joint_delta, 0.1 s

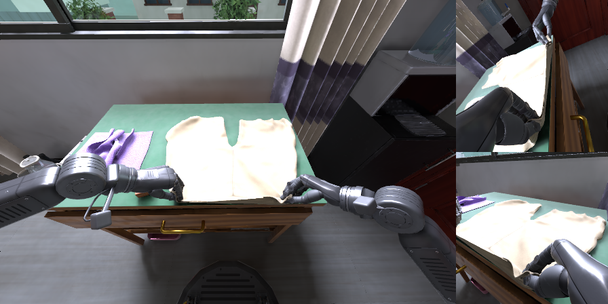R joints -2 51 9 138 75 -60 29, 358 -178 193, -9 60 -79, 96 27 9, 0, tips 17 45 124, 24 54 127, 8 54 126, -13 48 122, -28 49 109. L joints 73 75 -72 135 87 -44 -6, 364 158 194, 0 -15 -99, -46 88 -13, 0, tips 18 -47 124, 23 -57 127, 4 -50 127, -13 -47 122, -27 -49 109. Torso joints 170. Base. Head 0 39. Camera 168 0 632, 65 0 -76, 0 -100 0

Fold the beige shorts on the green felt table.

R495504506492523501472500t505543472i494470484m497484491r500499499l500500500 L507490501502497474457500t504460473i496532485m502516490r500500500l500500500 B500500500
